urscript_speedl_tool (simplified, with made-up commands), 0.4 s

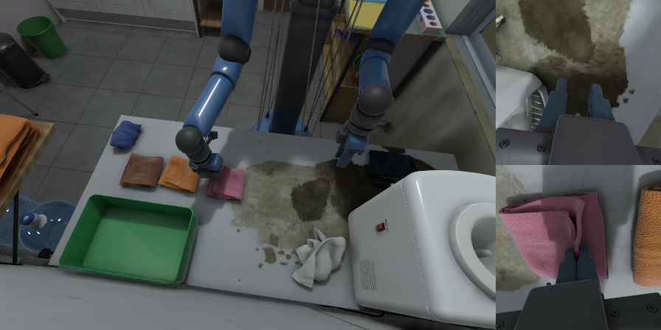R -97 744 336, 22 97 -3, -97 22 13, 5. L 315 638 352, -3 98 -21, 14 22 97, 29. Base. Camera 1540, 2 89 46, 100 -2 0

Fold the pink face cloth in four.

right: speedl(in_tool([-0.001, 0.025, 0.009, 0.00, 0.00, 0.00]), a=5)
right: rq_move(156)
left: speedl(in_tool([0.000, 0.000, 0.000, 0.00, 0.00, 0.00]), a=5)
left: rq_move(176)
set_base([0.000, 0.000, 0.000])
